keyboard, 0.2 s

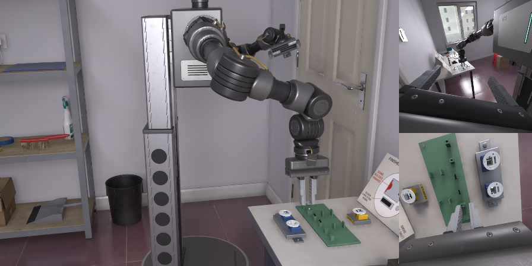R 288 539 1123, 2 99 -16, -99 0 -15, 17. L 356 210 1888, -18 7 -98, -91 36 19, 110. Base. Camera 588, -1 29 96, 100 3 0

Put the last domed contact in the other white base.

R> d2 f8 w1
